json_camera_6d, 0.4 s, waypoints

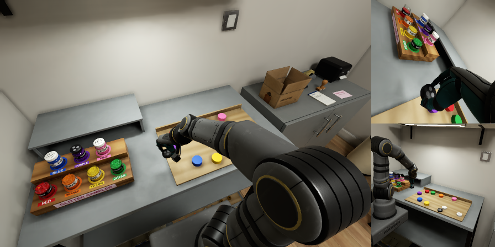R -72 111 647, 1 70 71, -83 -39 39, 21, tips 13 16 105, 12 61 105, 5 37 53. Base. Camera 1485, 0 -70 -71
{"arm": {"position": [-0.072, 0.111, 0.647], "rotation": [-0.551, 0.597, -0.582, -0.834, -0.388, 0.391], "gripper": 0.021, "thumb": [0.013, 0.016, 0.105], "index": [0.012, 0.061, 0.105], "middle": [0.005, 0.037, 0.053]}, "base": [0.000, 0.000, 0.000]}

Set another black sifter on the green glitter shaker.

{"arm": {"position": [-0.209, 0.117, 0.616], "rotation": [-0.424, 0.641, -0.640, -0.906, -0.300, 0.299], "gripper": 0.006, "thumb": [0.014, 0.031, 0.102], "index": [0.014, 0.048, 0.102], "middle": [0.005, 0.037, 0.053]}, "base": [0.000, 0.000, 0.000]}
